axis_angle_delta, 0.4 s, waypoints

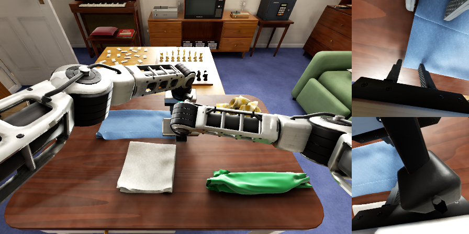R 484 -10 818, 47 5 -88, 3 -100 -5, 42. L 599 -10 817, 25 5 -97, -1 100 5, 42. Base. Head 0 46. Camera 121 0 1276, 70 0 -72, 0 -100 0

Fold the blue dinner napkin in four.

right position: 0.0 0.0 -0.4
left position: 0.0 0.0 -0.3; rotation: -0.17 -0.98 0.14 0.1
base: 0.0 0.0 0.0
